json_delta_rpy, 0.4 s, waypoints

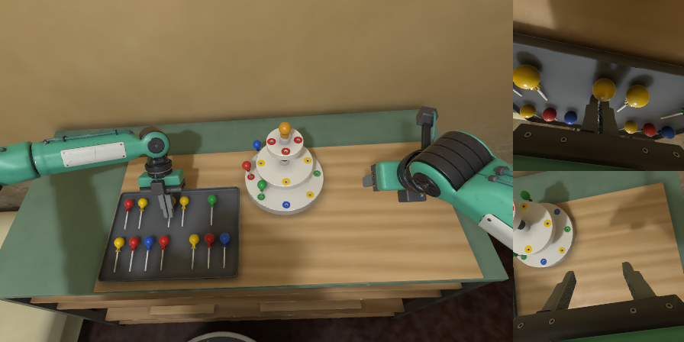R 612 -277 243, 41 14 -90, 33 -94 0, 70. L 491 240 29, -53 -19 -83, 34 -94 0, 3. Base. Camera 246 -153 763, 51 22 -83, 31 -95 -7

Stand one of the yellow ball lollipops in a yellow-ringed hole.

{"right": {"position": {"x": 0.1, "y": 0.2, "z": 0.0}}, "left": {"position": {"x": -0.1, "y": -3.1, "z": 19.8}, "rotation": {"roll": 0.6, "pitch": -1.0, "yaw": -0.8}, "grip": 0.00}, "base": {"forward": -0.2, "left": 0.0, "turn_left": 0.0}}
